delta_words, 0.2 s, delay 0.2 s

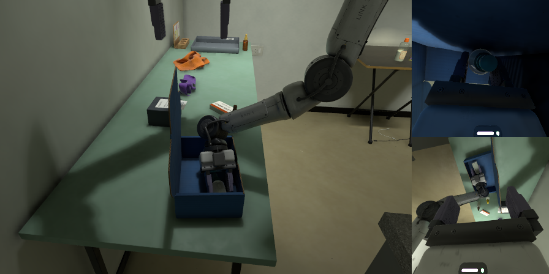R -22 94 458, 4 100 -4, -100 4 5, 94. L 44 525 527, 11 65 -75, 99 0 15, 44. Base. Camera 1355, 1 56 83, 100 -1 0

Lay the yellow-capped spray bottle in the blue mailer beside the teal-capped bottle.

L left 1 up 40 away 11 tipaway 1 tipleft 2 B500500500
